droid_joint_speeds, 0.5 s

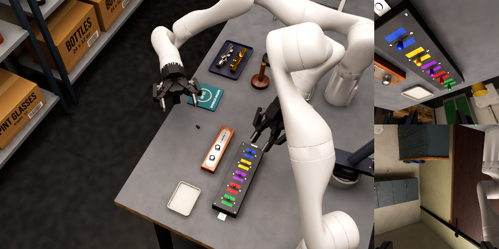R joints 12 72 2 60 -82 108 -48, 529 61 232, -50 86 8, -87 -50 0, 85. L joints 52 46 -39 97 43 94 19, 271 59 161, 30 63 -72, -82 56 14, 41. Camera 244 703 1143, 22 -53 -82, -94 -35 -2

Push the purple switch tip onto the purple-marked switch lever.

done
